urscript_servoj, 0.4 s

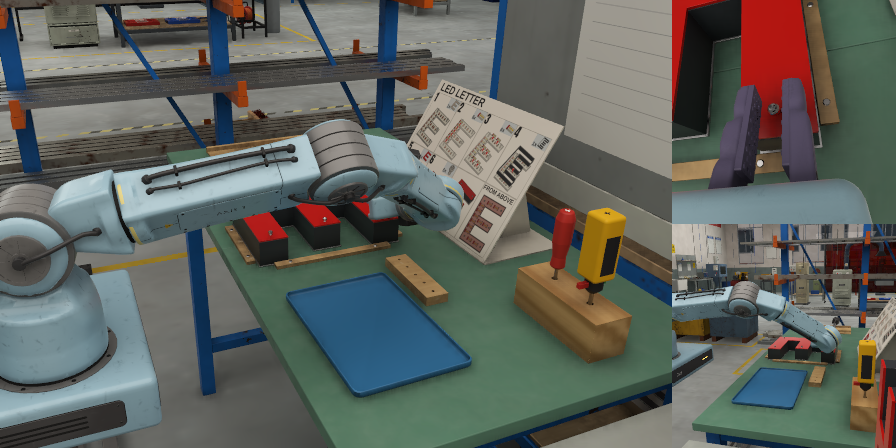R joints 9 77 41 61 22 60 49, 713 276 86, -1 93 -37, 100 1 -1, 16. Torso joints 578. Base. Camera 127 -834 622, 35 84 -42, 92 -38 1
servoj([0.1577, 1.3480, 0.7119, 1.0702, 0.3910, 1.0432, 0.8518])
rq_move(199)
set_torso([0.578])
set_base([0.000, 0.000, 0.0000])

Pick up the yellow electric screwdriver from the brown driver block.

servoj([0.1604, 1.3192, 0.7118, 1.0848, 0.3962, 1.0462, 0.8643])
set_base([0.000, 0.000, -0.0001])
